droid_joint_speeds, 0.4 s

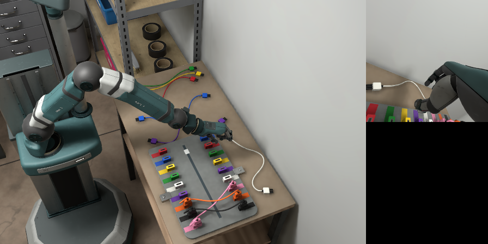R joints -68 36 97 -11 4, 302 651 132, 9 35 -93, 41 84 35, 25, tips 16 19 124, 15 74 125, 7 44 74. Torso joints 563. Base. Camera 1179 123 1434, -60 24 -76, 38 92 0

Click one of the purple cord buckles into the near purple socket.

[-0.06, 0.09, 0.06, -0.24, 0.73, 0.74, 0.000, 0.000, 0.000, 0.000, 0.000, 0.000, 0.000, 0.000, 0.000, 0.000, 0.000, 0.000, 0.000]
